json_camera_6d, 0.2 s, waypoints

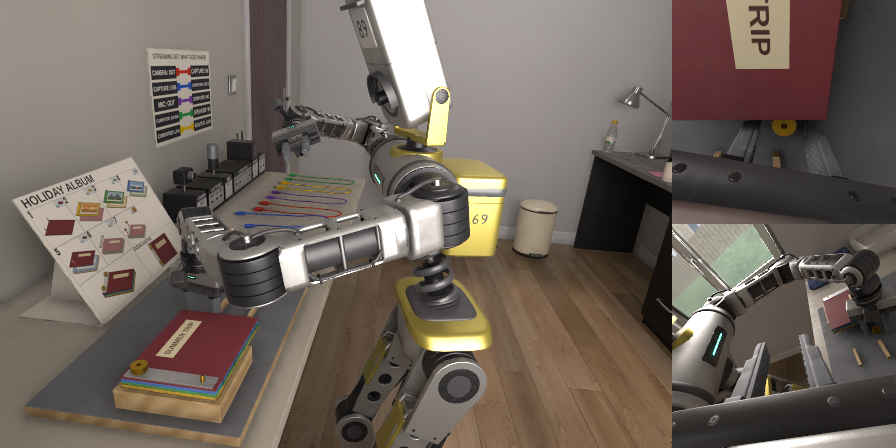R -91 -159 1046, 7 57 -82, -95 30 12, 35. L -269 194 930, -4 94 34, -93 -16 34, 44. Base. Camera 545, 4 -94 -34
{"right": {"position": [-0.091, -0.159, 1.046], "rotation": [-0.316, -0.767, -0.559, -0.946, 0.300, 0.125], "gripper": 0.035}, "left": {"position": [-0.269, 0.194, 0.930], "rotation": [-0.375, 0.302, -0.876, -0.926, -0.161, 0.341], "gripper": 0.044}, "base": [0.000, 0.000, 0.000]}

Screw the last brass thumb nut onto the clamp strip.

{"right": {"position": [-0.091, -0.159, 1.046], "rotation": [-0.316, -0.767, -0.559, -0.946, 0.299, 0.124], "gripper": 0.035}, "left": {"position": [-0.270, 0.197, 0.931], "rotation": [-0.377, 0.302, -0.876, -0.925, -0.162, 0.343], "gripper": 0.044}, "base": [0.000, 0.000, 0.000]}
